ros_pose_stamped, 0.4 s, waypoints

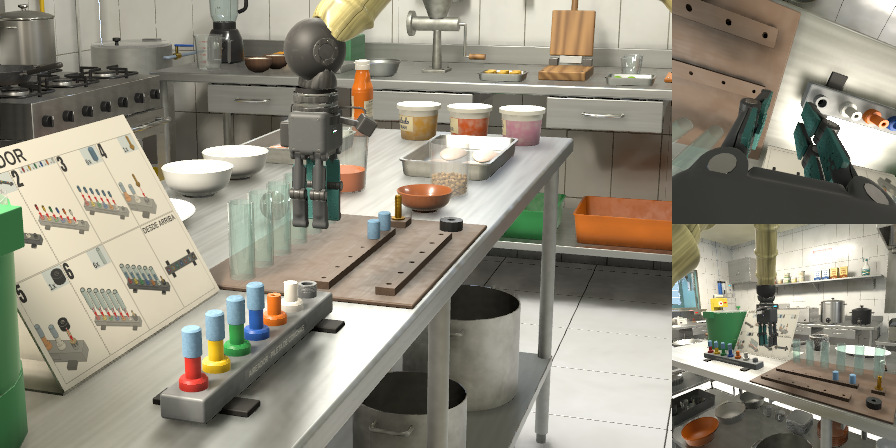R 725 -240 1018, 0 1 -100, 40 92 0, 41. Base. Camera 803 1325 1388, -6 -97 -24, -100 7 -1
pose: {position: {x: 0.7253, y: -0.2397, z: 1.0181}, orientation: {x: -0.202, y: -0.979, z: -0.002, w: 0.002}}
gripper: {position: 0.0411}
base: {forward: 0.0000, left: 0.0000, turn_left: 0.000}

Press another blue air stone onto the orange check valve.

pose: {position: {x: 0.6719, y: -0.3797, z: 1.0178}, orientation: {x: -0.202, y: -0.979, z: 0.001, w: 0.003}}
base: {forward: 0.0001, left: 0.0000, turn_left: 0.000}
